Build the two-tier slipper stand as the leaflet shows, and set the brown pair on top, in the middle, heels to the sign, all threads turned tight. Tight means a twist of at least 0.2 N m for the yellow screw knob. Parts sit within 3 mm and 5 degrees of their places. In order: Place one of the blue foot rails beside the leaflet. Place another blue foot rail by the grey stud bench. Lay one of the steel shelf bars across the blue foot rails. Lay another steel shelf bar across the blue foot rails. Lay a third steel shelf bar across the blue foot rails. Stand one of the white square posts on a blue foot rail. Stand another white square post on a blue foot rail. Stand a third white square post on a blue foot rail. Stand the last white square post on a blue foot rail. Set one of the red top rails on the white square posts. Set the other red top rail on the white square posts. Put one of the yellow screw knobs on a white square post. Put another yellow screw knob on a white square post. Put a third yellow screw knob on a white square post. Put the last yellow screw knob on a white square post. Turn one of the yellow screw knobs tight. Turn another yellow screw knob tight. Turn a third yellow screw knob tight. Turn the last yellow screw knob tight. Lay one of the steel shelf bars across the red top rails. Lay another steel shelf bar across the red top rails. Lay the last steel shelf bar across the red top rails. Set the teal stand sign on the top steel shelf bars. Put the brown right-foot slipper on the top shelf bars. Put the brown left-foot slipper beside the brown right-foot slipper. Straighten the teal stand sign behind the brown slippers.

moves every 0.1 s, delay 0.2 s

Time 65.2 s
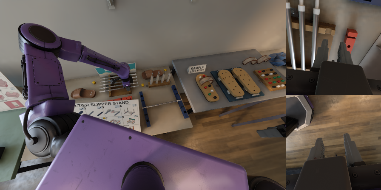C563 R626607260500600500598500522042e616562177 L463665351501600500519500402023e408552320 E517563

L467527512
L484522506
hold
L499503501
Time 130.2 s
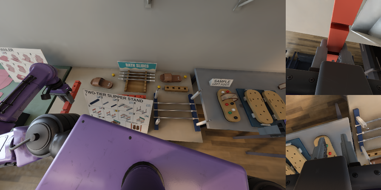C563 R626607260500600500401500517031e617567178 L383630308498596471600500493026e370582241 E517563

L528443516
L540451522
L549459525
L555467526
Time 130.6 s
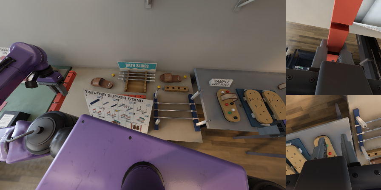C563 R626607260500600500401500517031e617567178 L393611313498596471600501493026e368569248 E517563

L558472526
L560476525500499499500
L562480523
L564483521
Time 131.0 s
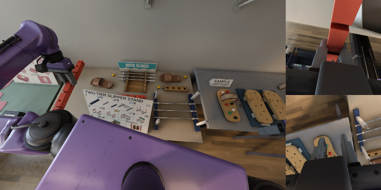C563 R626607260500600500401500517031e616567177 L410602321497596471600501493026e368564266 E517563

L565486520
L566487518
L567489516
L568491513500499500500
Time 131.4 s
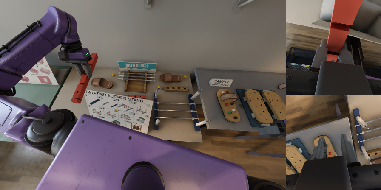C563 R626607260500600500401500517031e616567177 L432597328498595470600500494026e375569289 E517563

L569493511
L569495508
Re499500500 L569497506e540475538
L569500503501499499500
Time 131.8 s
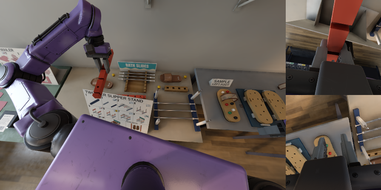C563 R626607259500600500401500517031e616567177 L455595332498595470600501495026e389572308 E517563

L569502502
L569505499e548497530
L568507496501499499500e552504528
L568510494e556506525
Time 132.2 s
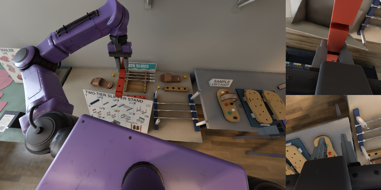C563 R626608260500600500401500517031e616567178 L479596333498595470600501495026e404565320 E517563

L567512491e557508521
L566515489500499499500e555509516
Re499497499 L565518487e555512513
L564522485e555513509
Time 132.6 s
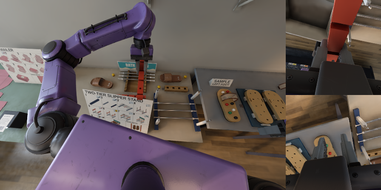C563 R626607259500600500401500517031e616567177 L502599330498595470600501496026e423567327 E517563

L562525484e555516504
L559531483501499499500e552521500
L555537483e548526496
L549543483e543529493
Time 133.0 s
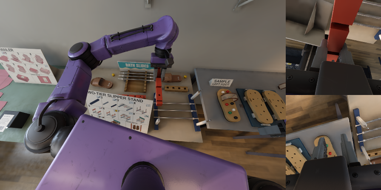C563 R626607259500600500401500517031e616566177 L523607324498595470600501496026e442572330 E517563

L541550485e536531491
L531553488e527533490
L520551493e517533490
L510540497
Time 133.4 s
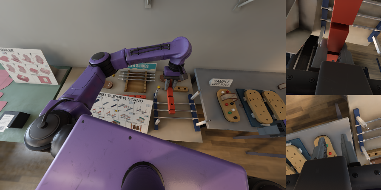C563 R626607260500600500401500517031e616566177 L539625318498595470600501497026e456582327 E517563

L504524499
L500510501
hold
hold
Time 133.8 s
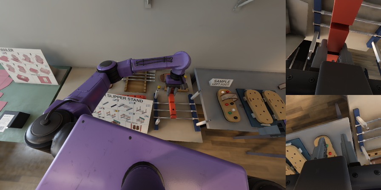C563 R626607259500600500401500517031e616566177 L541633317499596471600500497026e458589325 E517563

hold
L486501493
L472502486
L459505479e459508505
L456507477e458511502
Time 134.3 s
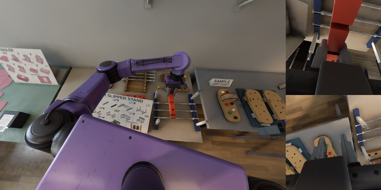C563 R626607259500600500401500517031e616566177 L539634316499596471600500497026e454589326 E517563

L463511480
L475514486
L488516493
L495515497
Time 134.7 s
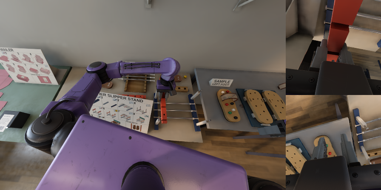C563 R626607260500600500401500517031e617566177 L526636309500596471600499497026e442593326 E517563

L499510499
hold
hold
hold
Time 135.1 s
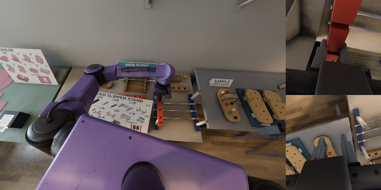C563 R626607260500600500401500517031e616566177 L524641308499595469600500497026e440594325 E517563

hold
L500494501
L502488502e503494502
L512484507e513493502
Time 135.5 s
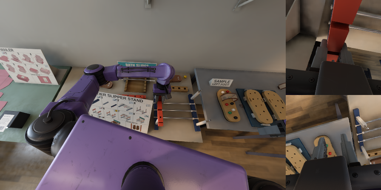C563 R626607260500600500401500517031e616566177 L524640308499596470600500497026e440594325 E517563

L524486512
L534489518
L538490520
L535491519e535492497
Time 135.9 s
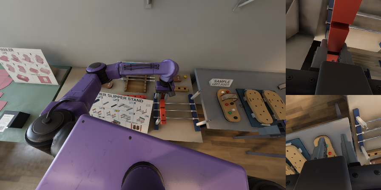C563 R626607260500600500401500517031e617566177 L530636312499596470600500497026e447591326 E517563

L528493515e529495496
L517495509
L508497505
hold
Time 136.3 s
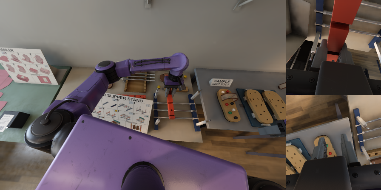C563 R626607260500600500401500517031e616566177 L540633317499596471600500497026e457589325 E517563

hold
hold
L486501492
L472502484e472506504
L460505477
